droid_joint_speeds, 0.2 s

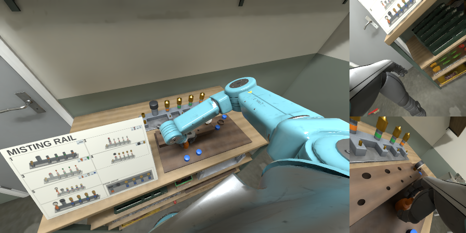R joints 80 38 -111 114 57 -105 167, 376 -258 890, 0 0 -100, 12 -99 0, 38, tips 15 20 124, 24 73 125, 7 74 125. L joints -59 35 12 113 22 -15 15, 150 400 754, 0 0 -100, -100 0 0, 96, tips 15 12 123, 21 -106 124, 4 -106 125. Torso joints 373. Base. Head -30 46. Camera 117 -40 1431, 61 -35 -71, -50 -87 0

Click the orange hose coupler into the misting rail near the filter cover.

[0.03, -0.03, -0.10, -0.04, 0.01, 0.08, 0.03, 0.60, 0.000, 0.000, 0.000, 0.000, 0.000, 0.000, 0.000, 0.000, 0.000, 0.03, 0.00, -0.02, -0.03, 0.00, 0.01, -0.01, 0.00, 0.000, 0.000, 0.000, 0.000, 0.000, 0.000, 0.000, 0.000, 0.000, 0.009, 0.000, 0.000, 0.00, 0.00, 0.00]
